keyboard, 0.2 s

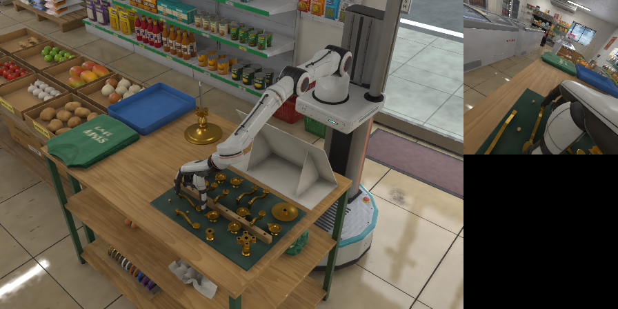R -177 1173 1266, -18 97 -15, -77 -4 64, 77, tips 20 -3 177, 21 127 179, 9 64 89, -14 61 79, -31 59 72. Base. Camera 2041, -1 61 79, 100 1 0

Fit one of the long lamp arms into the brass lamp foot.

> d1 w3 k2 j3 x15
